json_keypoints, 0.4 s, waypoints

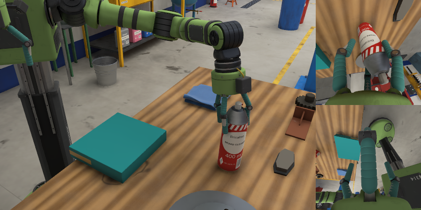R 408 68 321, 0 0 -100, 0 -100 0, 102. L 473 595 134, 23 7 -97, 20 97 11, 71. Camera 1039 291 566, -84 16 -52, 20 98 -2
{"right": {"points": [408.3, 67.5, 441.1, 408.3, 128.6, 321.1, 408.4, 6.7, 321.0]}, "left": {"points": [445.8, 587.2, 250.8, 482.1, 639.4, 139.5, 464.2, 551.1, 129.1]}}

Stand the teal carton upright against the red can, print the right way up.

{"right": {"points": [407.4, 67.4, 441.2, 407.5, 128.5, 321.3, 407.5, 6.5, 321.2]}, "left": {"points": [445.7, 586.8, 251.0, 485.9, 654.5, 141.8, 461.3, 535.9, 127.3]}}
